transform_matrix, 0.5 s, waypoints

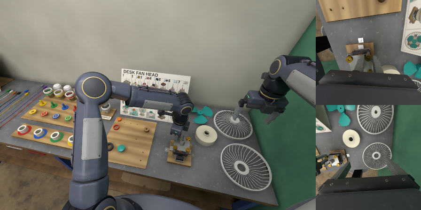R 465 -281 284, 0 0 -100, -1 -100 0, 110. L 441 -5 113, 0 0 -100, 98 -20 0, 24. Base. Camera 53 15 711, 69 14 -71, 19 -98 0
right matrix: 1.000 -0.009 0.000 0.465 -0.009 -1.000 0.000 -0.281 0.000 0.000 -1.000 0.284; gripper: 0.110
left matrix: 0.204 0.979 -0.003 0.441 0.979 -0.204 0.003 -0.005 0.002 -0.003 -1.000 0.113; gripper: 0.024
base: 0.000 0.000 0.000

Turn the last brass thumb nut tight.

right matrix: 1.000 0.000 -0.001 0.465 0.000 -1.000 -0.001 -0.280 -0.001 0.001 -1.000 0.284
left matrix: 0.197 0.980 0.000 0.440 0.980 -0.197 0.004 -0.005 0.004 -0.001 -1.000 0.113; gripper: 0.000
base: 0.001 0.000 0.001
